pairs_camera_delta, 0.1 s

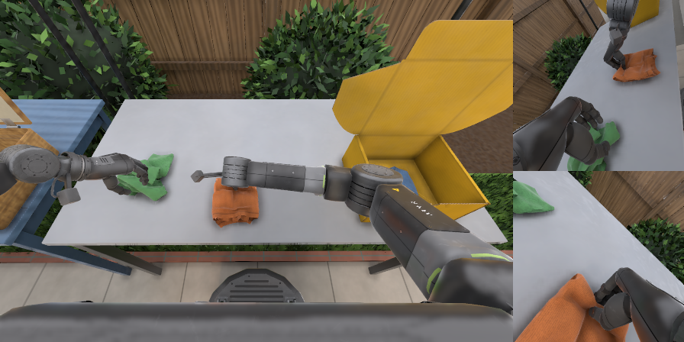R -74 45 709, 1 62 78, -11 -78 62, 2, tips 15 32 124, 22 49 125, 3 49 126, -13 47 122, -27 49 109. L -350 43 586, 0 56 83, -70 58 -40, 33, tips 15 -23 124, 21 -71 125, 4 -71 125, -12 -72 121, -28 -74 109. Base. Head 0 54. Camera 630, 0 -57 -82

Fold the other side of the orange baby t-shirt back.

R: position x=+0 y=-6 z=-11 rotation rx=+0.2 ry=+0.0 rz=+0.0 grip=-2 thumb thumb_x=+4 thumb_y=+36 thumb_z=-16 index index_x=-3 index_y=-19 index_z=-9 middle middle_x=+2 middle_y=-10 middle_z=-5 ring ring_x=+0 ring_y=+0 ring_z=+0 little little_x=+0 little_y=+1 little_z=+0 | L: position x=+0 y=+0 z=+0 grip=+1 thumb thumb_x=+0 thumb_y=-1 thumb_z=+0 index index_x=+0 index_y=+0 index_z=+0 middle middle_x=+0 middle_y=+0 middle_z=+0 ring ring_x=+0 ring_y=+0 ring_z=+0 little little_x=+0 little_y=+0 little_z=+0 | base forward=+0 left=+0 turn_left=+0.0 | head pan=+0.0 tilt=-0.1
